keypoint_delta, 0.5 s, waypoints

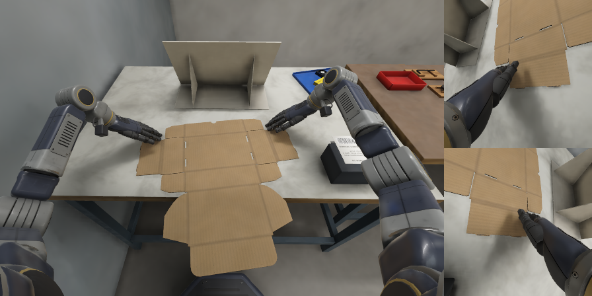R 280 534 522, 22 97 -8, -91 23 35, 29, tips 55 104 74, 26 142 99, 4 155 100, -17 144 97, -40 123 85. L -320 533 446, -19 97 -13, -79 -23 -56, 29, tips 56 -104 75, 26 -141 100, 4 -154 101, -18 -145 97, -40 -123 85. Base. Head 0 50. Camera 1326, 0 77 64, 100 0 0

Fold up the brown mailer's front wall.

R492499463495500496505498498t500500500i500499500m501497503r500500500l500500501 L516499501498500507495499496t500500500i500498497m501502503r500500500l500500501 E501496
